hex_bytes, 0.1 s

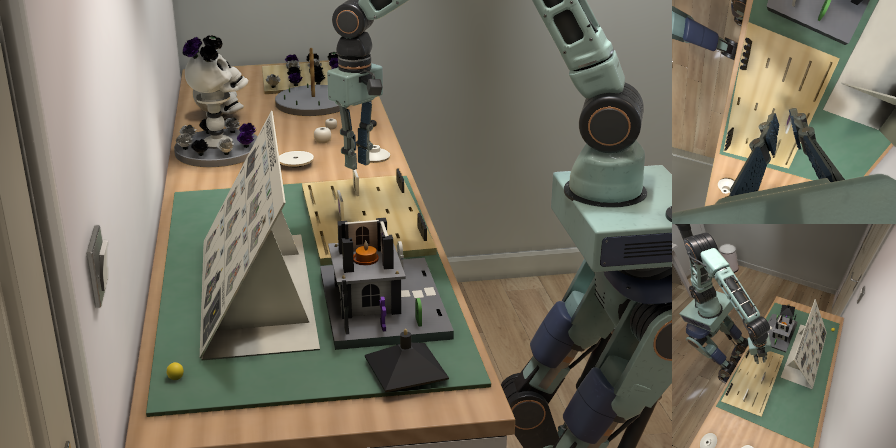R 15 745 1859, 0 100 0, -75 0 -66, 22. Base. Camera 918, -2 43 90, 100 4 0

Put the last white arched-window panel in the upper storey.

73276683C81D8158D8D72800800800
